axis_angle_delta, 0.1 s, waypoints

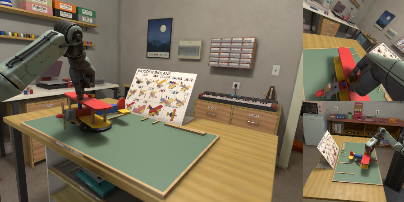R 333 -308 169, 1 0 -100, 89 -45 1, 5, tips 11 39 148, 24 73 150, 9 53 85, -14 50 76. Base. Camera -495 -254 332, 89 -40 -22, -40 -91 5

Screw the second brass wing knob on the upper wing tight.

position: 0.0 0.2 0.1; rotation: -0.08 0.20 -0.98 0.6; gripper: 0.0; thumb: 1.0 0.2 -0.1; index: -0.2 -0.3 -0.1; middle: 0.0 0.0 -0.1; ring: 0.0 0.0 0.0
base: 0.1 0.0 0.0
